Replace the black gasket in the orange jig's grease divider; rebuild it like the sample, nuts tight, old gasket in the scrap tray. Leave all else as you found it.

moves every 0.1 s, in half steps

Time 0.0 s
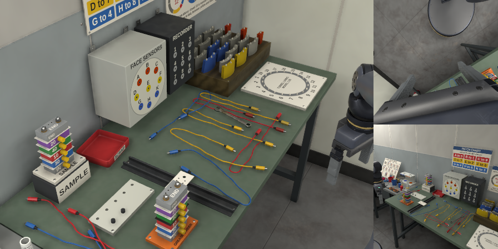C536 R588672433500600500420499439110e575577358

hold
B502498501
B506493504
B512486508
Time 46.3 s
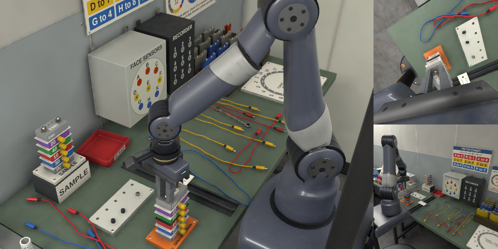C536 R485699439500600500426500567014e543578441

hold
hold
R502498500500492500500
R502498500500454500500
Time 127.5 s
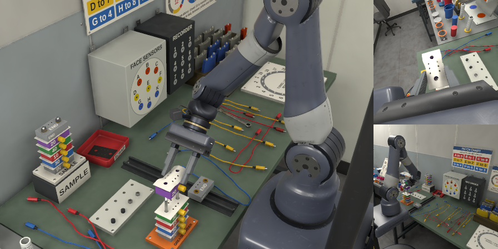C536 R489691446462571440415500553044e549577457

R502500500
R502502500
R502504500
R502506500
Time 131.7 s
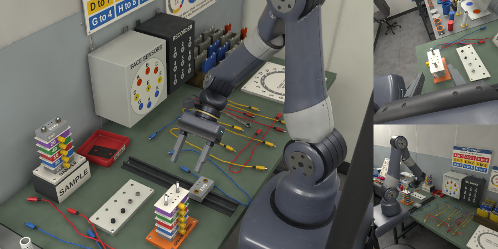C536 R497691460462571440415500553061e551578462

R551510587
R548530580
R539556566
R523580541
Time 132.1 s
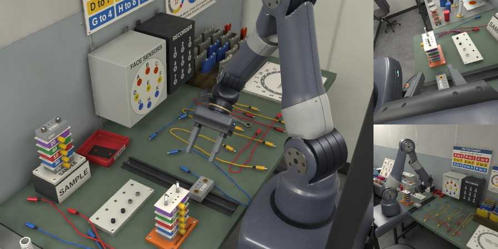C536 R507699476462570440415500553061e550582476

R512594521
R505592507
R502582500
R500560498
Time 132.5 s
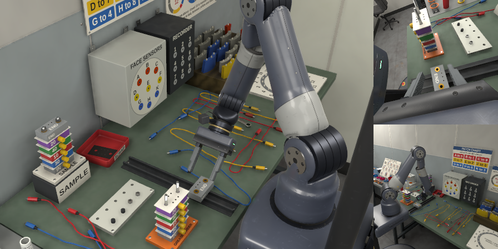C536 R508717478462570440415500553061e542594493

R500536500
R502516500
hold
hold
hold
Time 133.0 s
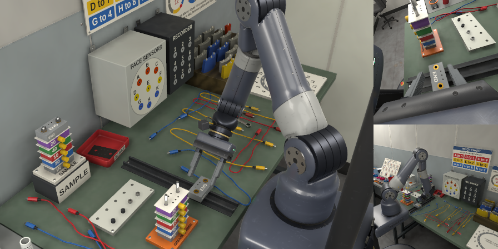C536 R508722478462571440415500553061e540598496

hold
hold
R498498498
hold
hold
R502500500
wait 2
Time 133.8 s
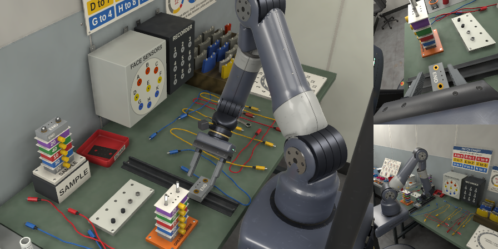C536 R507722478462571440415500553061e540598496

R500510498
R500520498
R500526500
R502528500
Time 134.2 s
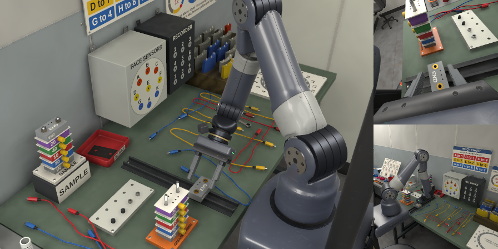C536 R507725478462571440415500553061e538601499

R502524500
R500520500
hold
hold
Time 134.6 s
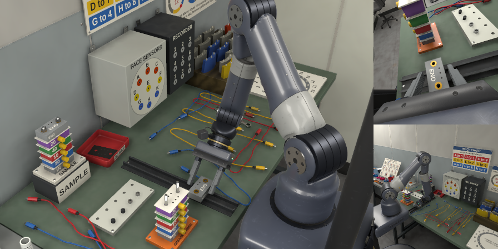C536 R507730478462571440415500553061e536605502

hold
R502500500
R502500500500500500474
hold
hold
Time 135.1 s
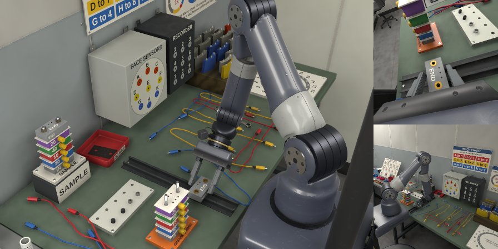C536 R507730478462571440415500553050e536605502

hold
hold
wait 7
R500498500
R500490500
